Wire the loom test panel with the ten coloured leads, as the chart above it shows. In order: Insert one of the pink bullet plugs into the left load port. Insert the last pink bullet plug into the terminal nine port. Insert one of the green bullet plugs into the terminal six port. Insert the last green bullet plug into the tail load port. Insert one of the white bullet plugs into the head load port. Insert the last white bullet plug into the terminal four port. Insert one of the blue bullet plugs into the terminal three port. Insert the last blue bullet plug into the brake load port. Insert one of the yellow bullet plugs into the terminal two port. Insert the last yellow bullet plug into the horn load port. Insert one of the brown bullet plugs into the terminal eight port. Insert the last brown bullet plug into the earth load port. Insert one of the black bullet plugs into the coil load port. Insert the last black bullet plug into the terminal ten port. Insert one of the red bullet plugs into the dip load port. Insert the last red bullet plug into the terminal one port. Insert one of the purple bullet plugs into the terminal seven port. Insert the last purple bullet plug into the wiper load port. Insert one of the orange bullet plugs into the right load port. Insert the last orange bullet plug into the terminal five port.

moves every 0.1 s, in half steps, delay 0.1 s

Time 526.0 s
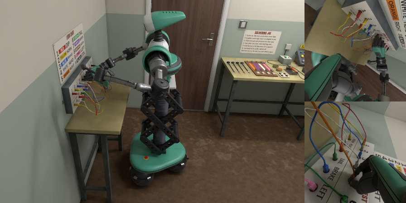C531 R385691632408539502497500400000t519537624i517558625m507545562r490543556l478542551e457676734 L435652574522497597537408489010t515471624i516435625m506457574r490460566l478461559e516651529

R483504506t499507498i500492498
R491504507t500499500i500501500
R498502506t500499500
R509502505t500498500i501501500e500498504
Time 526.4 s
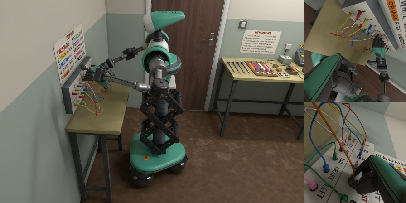C531 R385691632408539503497500400001t519537624i516560626m507545562r490543556l478542551e457676734 L435652574522497597537408489010t515471624i515435626m506457574r490460566l478461559e516651529

R526494504500502494500t500497500i500501499
R543480499499500485500t499494500i499503499m500500502r500499501l500499501 L502498501
R559458497498500476500t498494500i499503499m500499506r500498504l500499504
R572442497499500470500t497496500i499503500r500499503l500499503
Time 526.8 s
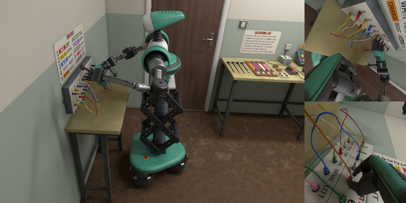C531 R391688632411546503496500400007t519532624i516563625m507545563r490542557l478541552e457675735 L434652574522497597536408489010t515471624i515435626m506457574r490460566l478461559e515651529

R575436499499494468500t497498500i499501500m499500505r500499507l501499506
R573432500501488470500m499501504
R571430504502482473500l501499504
R573430506502478473500m500500502r500500502
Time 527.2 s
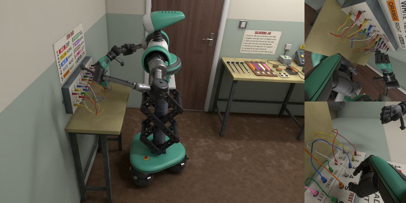C531 R407675632423564499502500400010t516530624i515566625m506545570r490541564l479540558e453667737 L434652574522497597536408489010t515471624i515435626m506457574r490460566l478461559e516651529

R573434511502478473500m500500502r500500502l500500501
R571442516503478475500m500500502l500500501
R559454518504480478500m500500502
R547466518505482482500
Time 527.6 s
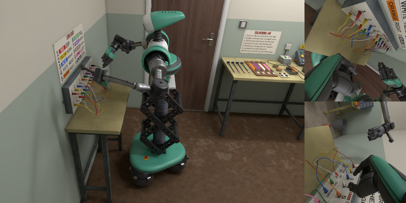C531 R423663634437577488518500402011t516529624i515566625m506545572r490541566l479539559e451660739 L434652574522497597536408489010t515471624i515435626m506457574r490460566l478461559e516651529

R536476514503486486500
R524484509502492490500m500499501
R511490504
R504496501m500499501
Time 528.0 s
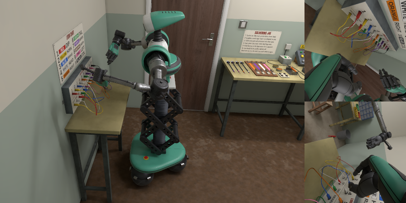C531 R430658637445582485526500404010t516529624i515566625m506544573r490541566l479539560e451657740 L434652574522497597536408489010t515471624i515435626m506457574r490460566l478461559e516651529

Rm500500501
hold
hold
hold
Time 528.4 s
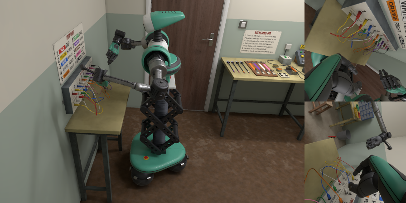C531 R430658637445582485526500403010t516529624i515565625m506543574r490541566l479539560e451656740 L434652574522497597536408489010t515471624i515435626m506457574r490460566l478461559e516651529

hold
hold
hold
hold
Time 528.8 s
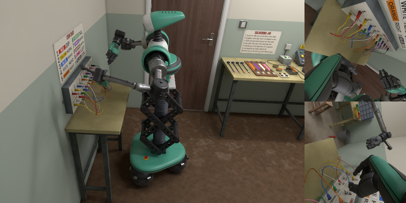C531 R430658637445582485526500403010t516529624i515565625m506544574r490541566l479539560e451656740 L434652574522497597536408489010t515471624i515435626m506457574r490460566l478461559e516651529

done
